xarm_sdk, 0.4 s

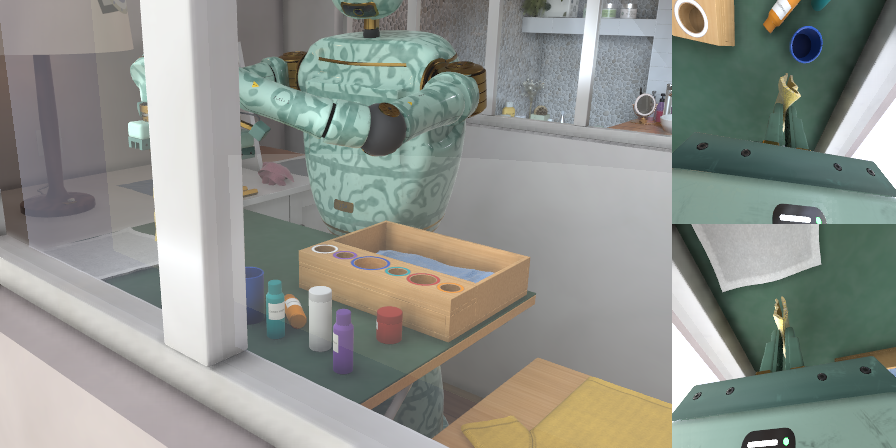R 574 -92 193, 0 0 -100, -100 2 0, 6. L 578 94 192, -1 0 -100, 100 -3 -1, 6. Base. Camera 1324 1026 517, -71 -64 -30, -67 74 1
right.set_servo_cartesian([574.1, -92.5, 192.7, 180.0, 0.1, -91.3])
right.set_gripper_position(45)
left.set_servo_cartesian([578.5, 93.5, 191.5, -179.7, 0.0, 88.5])
left.set_gripper_position(43)
base.move(0.0, 0.0, 0.0)

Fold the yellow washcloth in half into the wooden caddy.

right.set_servo_cartesian([546.6, -89.7, 213.1, 179.9, -0.2, -90.7])
right.set_gripper_position(55)
left.set_servo_cartesian([548.6, 96.8, 211.6, -179.5, 0.2, 89.0])
left.set_gripper_position(31)
base.move(0.1, 0.0, 0.0)
